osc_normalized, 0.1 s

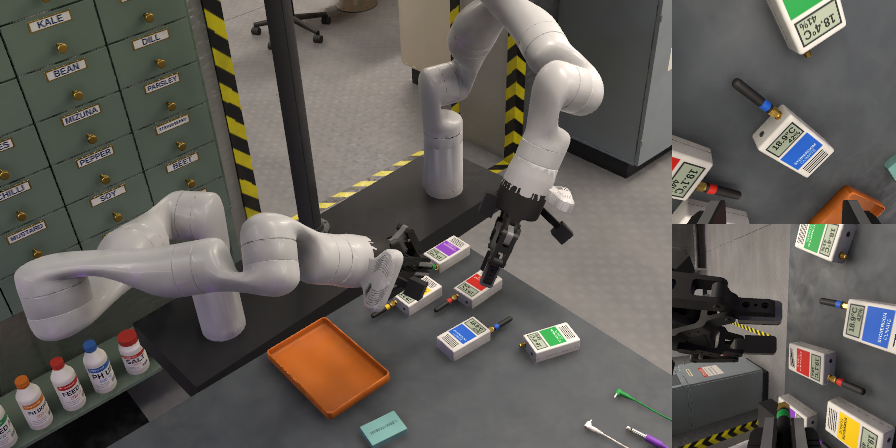R 499 -190 173, 0 82 -57, 0 -57 -82, 8. L 543 -70 119, -5 -50 -87, 59 -71 38, 64. Camera 1182 -837 971, -65 47 -60, 65 76 -10

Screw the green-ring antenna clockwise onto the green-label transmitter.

[0.002, 0.000, 0.002, 0.000, 0.000, 0.000, 0.99, 0.034, 0.015, -0.015, 0.003, -0.072, -0.151, -0.49]
